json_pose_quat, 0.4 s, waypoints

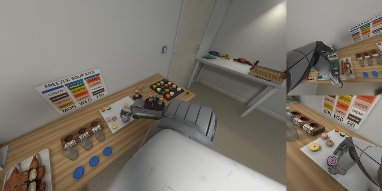R 479 -394 38, 3 29 -96, 100 -10 1, 33, tips 13 17 134, 16 85 136, 7 47 80, -11 44 71. L 473 118 636, 0 0 -100, -100 0 0, 104, tips 9 10 133, 25 -112 135, 6 -113 135, -11 -113 131. Base. Head -59 43. Camera 97 -72 764, 37 -63 -68, -86 -51 0
{"right": {"position": [0.479, -0.394, 0.038], "rotation": [0.097, -0.733, -0.664, -0.111], "gripper": 0.033, "thumb": [0.013, 0.017, 0.134], "index": [0.016, 0.085, 0.136], "middle": [0.007, 0.047, 0.080], "ring": [-0.011, 0.044, 0.071]}, "left": {"position": [0.473, 0.118, 0.636], "rotation": [0.001, 0.707, -0.707, -0.001], "gripper": 0.104, "thumb": [0.009, 0.010, 0.133], "index": [0.025, -0.112, 0.135], "middle": [0.006, -0.113, 0.135], "ring": [-0.011, -0.113, 0.131]}, "base": [0.000, 0.000, 0.000], "head": [-1.032, 0.751]}

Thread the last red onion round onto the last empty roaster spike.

{"right": {"position": [0.479, -0.394, 0.028], "gripper": 0.021, "thumb": [0.015, 0.025, 0.134], "index": [0.016, 0.074, 0.136], "middle": [0.007, 0.047, 0.079], "ring": [-0.011, 0.043, 0.071]}}
